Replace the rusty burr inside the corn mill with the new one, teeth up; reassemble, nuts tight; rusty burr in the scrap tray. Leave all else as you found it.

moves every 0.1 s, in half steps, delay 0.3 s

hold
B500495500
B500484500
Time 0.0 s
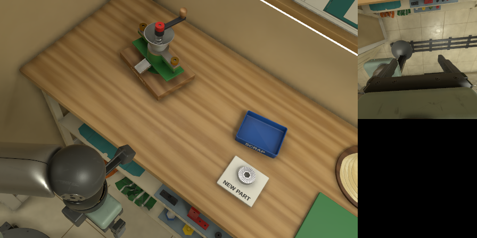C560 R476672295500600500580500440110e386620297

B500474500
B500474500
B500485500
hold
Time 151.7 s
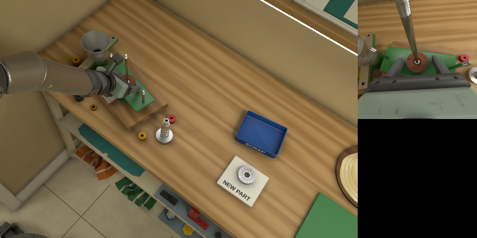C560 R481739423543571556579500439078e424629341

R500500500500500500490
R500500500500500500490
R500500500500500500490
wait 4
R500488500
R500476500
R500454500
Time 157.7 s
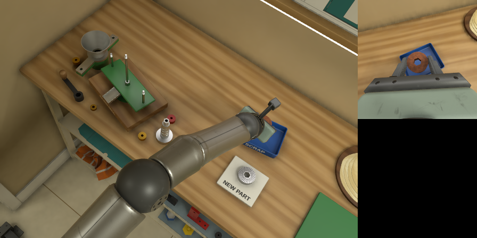C560 R596737387552571548568500427055e500659305

hold
hold
hold
R500498500
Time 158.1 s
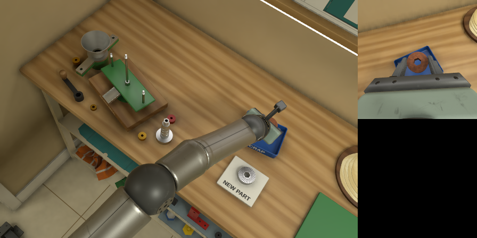C560 R598738388553571548567500426055e502664306

R500504500
R499526504
R498552509
R500568508
R501568504
R500552500
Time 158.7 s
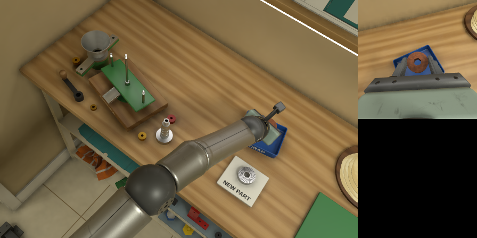C560 R598744389552571547567500426055e503668307

R498534501
R500514500
R500506500501502502513
hold
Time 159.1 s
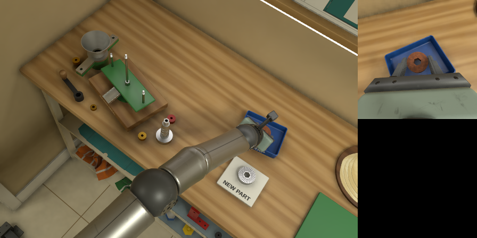C560 R598756389553571548567500426055e504677308

hold
hold
hold
hold
R486482487
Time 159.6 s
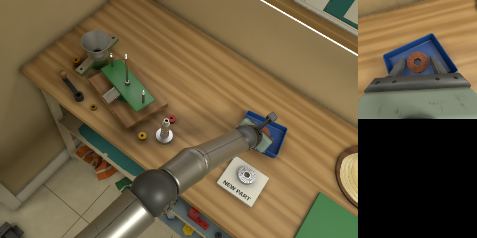C560 R598757389552571547567501425068e504678308

R472462475
R470448473
R476452474498500501503
R480458458498502501500
R478464438500504500500
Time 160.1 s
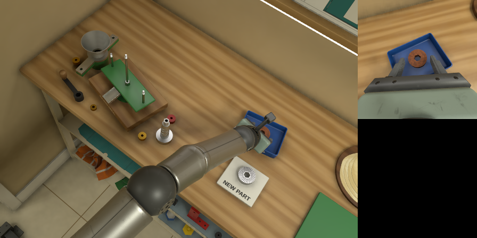C560 R593750385553571548567501425068e502665306

R477468419500506500500
R474470408500508500505
R471470404500508500500
R474472408499506502500
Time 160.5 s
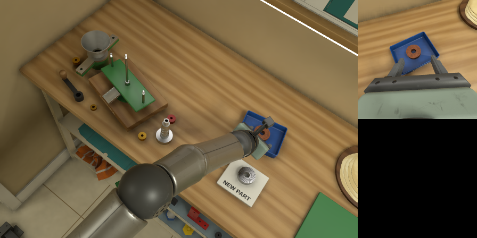C560 R588740370555570545564500423076e499648299

R479478427499506502500
R485484448
R492492471500502500500
R498496486500502500503
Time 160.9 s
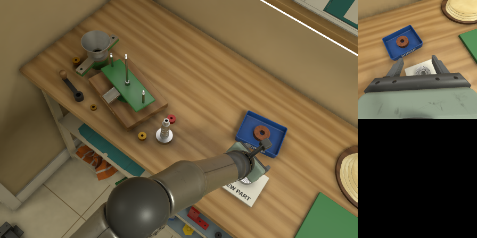C560 R582735352556571542560500420076e497633287

R499500498
hold
hold
hold
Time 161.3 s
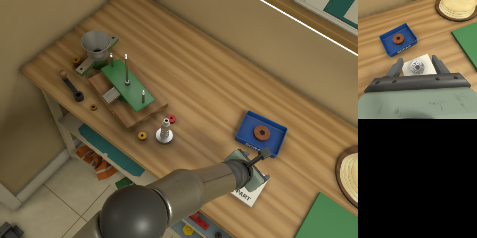C560 R581734349557571542559500419079e496630284

hold
R500520500500508500500
R500542500500518500500
R497558503500526500500
R498562501500528500500
R499560502499522498500
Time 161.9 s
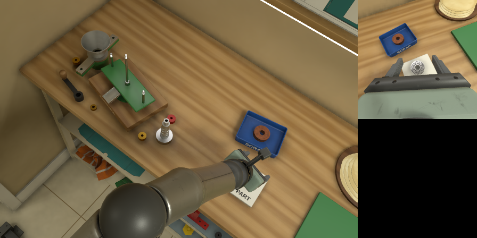C560 R581739349559571538554500416079e494633290

R501554502499512498500
R499540498500506500500
R499526498
R498514501
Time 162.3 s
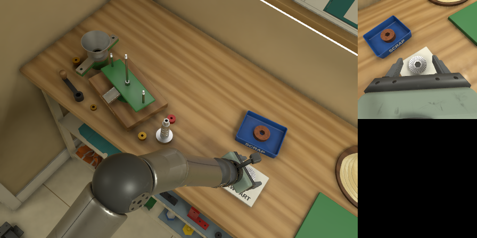C560 R581750350565571529541500409079e490643304

hold
hold
R500500500500500500460
R500500500500500500460
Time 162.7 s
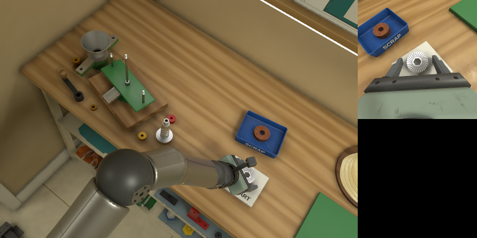C560 R581755349565571528539500408079e491645305

R500500500500500500460
R500500500500500500490
R500500500500500500490
R500500500500500500490
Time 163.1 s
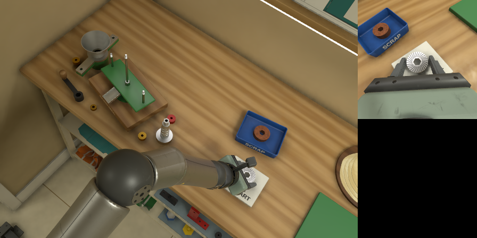C560 R581755349565571528539500408055e491645305

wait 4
R500480500500498500500
R495456504500496500500
R480434516500488500500
R462426527500480500500
R451422534500474500500
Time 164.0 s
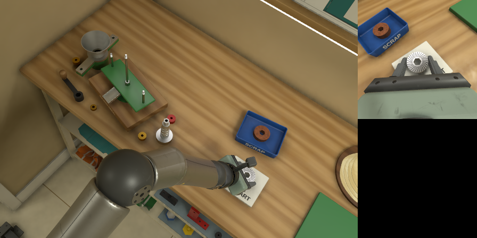C560 R581753350565571528540500408055e490642304

R443422541500470500500
R443422543499468498500
R443422541500468500500
R442422539500468500500
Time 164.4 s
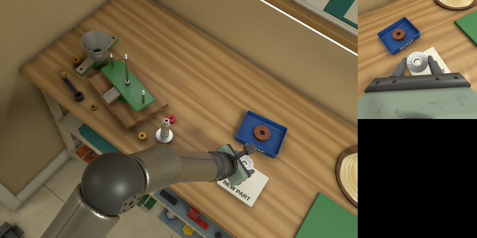C560 R570734357558571540557500418055e485629294

R443422541500468500500
R441422541500468500500
R441422541502468499500
R440422540502468499500
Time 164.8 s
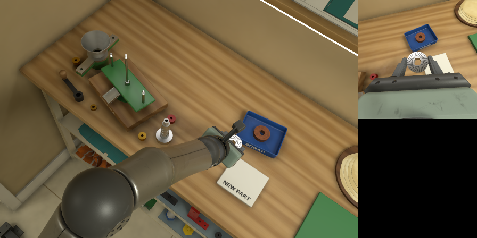C560 R559720365548571551573500432055e482619283

R444426538501470502500
R457440531501476502500
R471460521500484500500
R484478511502492499500
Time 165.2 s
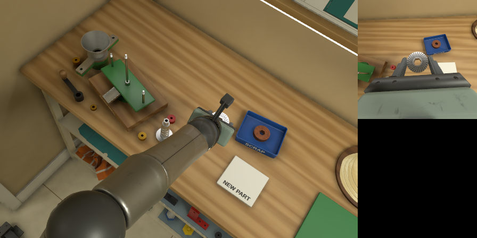C560 R546703374535571561587500451055e481614273

R493490504502496499500
R498498501
hold
hold
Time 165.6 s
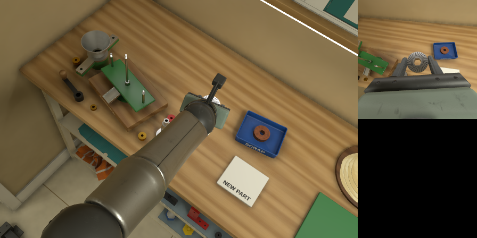C560 R541695378528571565592500461055e481613271

hold
B500501500
B500507500
B500517500
B500528500
B500539500
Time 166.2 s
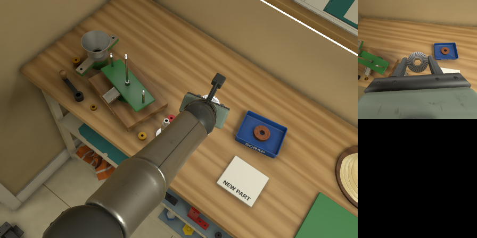C560 R540695378528571565592500461055e481613271

B500548500
B500556500
B500561500
B500563500
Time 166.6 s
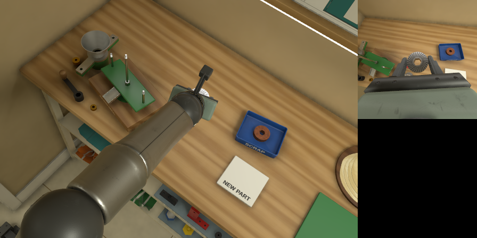C560 R529695386528571565592500461055e468613281

B500563501
B500562501
B500559500
B500552500
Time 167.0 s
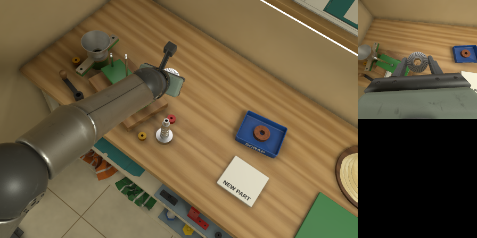C560 R505695405528571565592500461055e446613298

B500544500
B500535500
B500524500
B500512500
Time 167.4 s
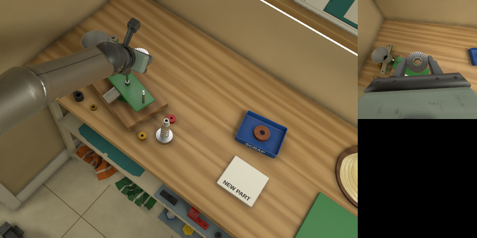C560 R487695418528571565592500461055e427613312

hold
hold
hold
hold
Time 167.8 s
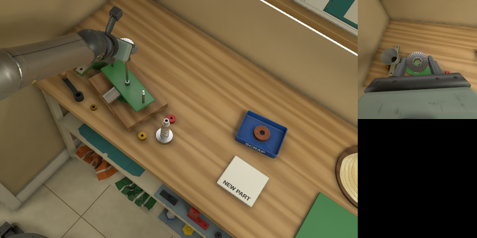C560 R480695423528571565592500461055e421613316

hold
R501520498
R501544498
R502562499
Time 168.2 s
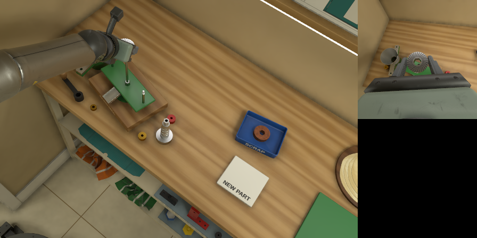C560 R480695423528571565592500461055e422613316

R502570499
R500576500
R500578500
R498580501
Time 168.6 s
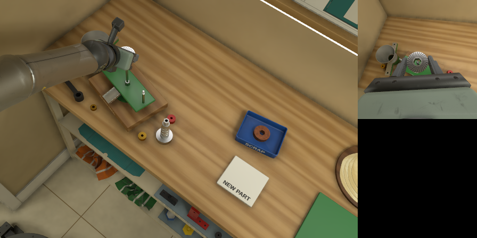C560 R481710423528571565592500461055e427618318

R498580499
R499570498
R499556498
R500540500
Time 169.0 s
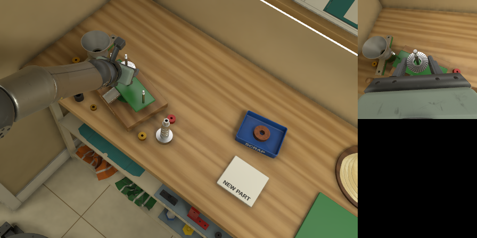C560 R481726423528571565592500461055e435626323

R498528501
R500522500
R499520498
R499512498
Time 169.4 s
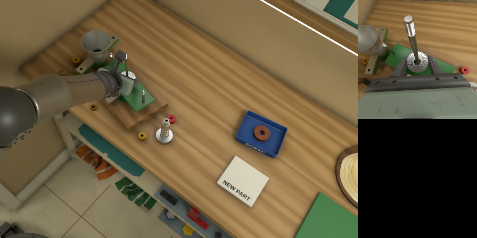C560 R481737423528571565592500461055e439631325

hold
R500500500
hold
R500500500500500500523
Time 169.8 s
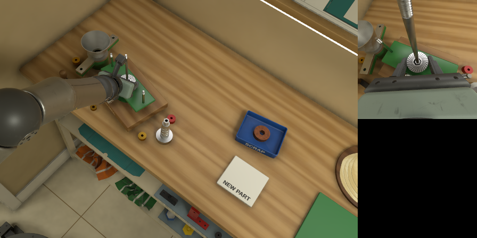C560 R481739423528571565592500461055e441633326

hold
hold
hold
hold
hold
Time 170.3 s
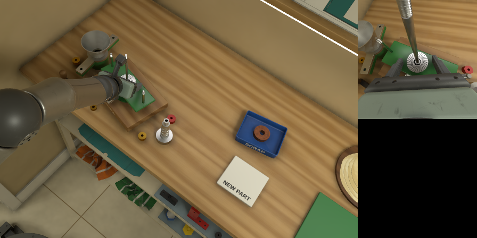C560 R481739423528571565592500461078e441633326

R493484483
R487464468
R484452465
R484456471500502500493
R475472478500504500500
R462492484500506500485
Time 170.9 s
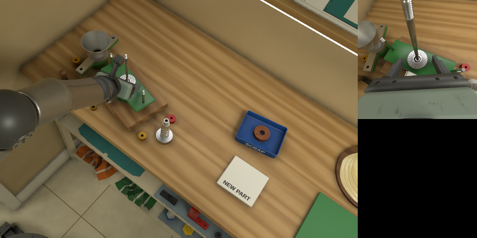C560 R479734418528570565592500461078e438627320

R441514483498510501500
R423528478500512500487
R417532478500514500500
R425532477500514500497
